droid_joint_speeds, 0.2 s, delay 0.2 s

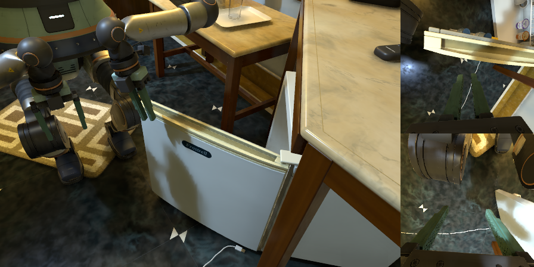R joints 19 19 -54 122 29 -115 65, 275 -78 193, 0 0 -100, 0 100 0, 80. L joints 59 30 -81 115 49 -103 29, 382 122 237, 19 18 -96, 75 60 26, 16. Torso joints 15. Camera 941 -74 702, -62 41 -67, 53 85 2

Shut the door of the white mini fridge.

[0.00, 0.00, 0.00, 0.00, 0.00, 0.00, 0.00, 0.00, -0.09, 0.01, -0.06, -0.08, -0.11, 0.12, -0.01, 0.80, 0.000]
